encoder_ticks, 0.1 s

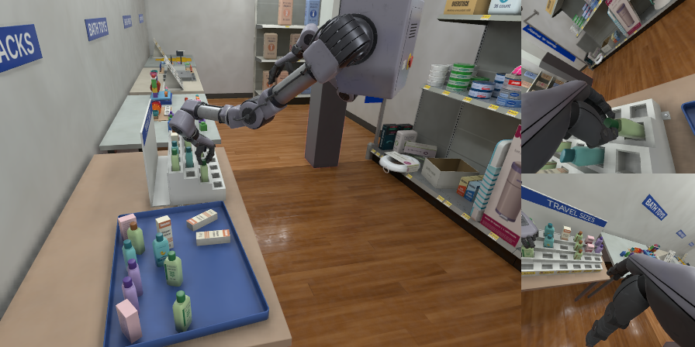R joints 24 37 132 -142 110 -155, 432 -248 468, 0 0 -100, 100 0 0, 96, tips 15 -12 123, 26 105 124, 5 106 125, -16 106 122, -40 102 103. L joints 44 -5 43 36 -86 -109, 602 108 179, 20 -7 -98, 28 96 -1, 15, tips 15 -31 125, 22 -61 125, 5 -61 125, -12 -43 56, -28 -40 51. Torso joints 756. Base. Camera -216 1072 742, 44 -78 -44, -86 -50 3
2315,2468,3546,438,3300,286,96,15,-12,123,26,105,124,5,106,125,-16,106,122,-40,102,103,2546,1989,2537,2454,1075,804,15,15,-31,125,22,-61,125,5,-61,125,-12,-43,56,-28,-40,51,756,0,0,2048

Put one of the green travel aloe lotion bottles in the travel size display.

2316,2468,3546,438,3300,286,96,15,-12,123,26,105,124,5,106,125,-16,106,122,-40,102,103,2547,1988,2532,2453,1078,802,0,15,-34,124,22,-60,125,5,-59,125,-12,-43,56,-27,-39,52,756,0,0,2048
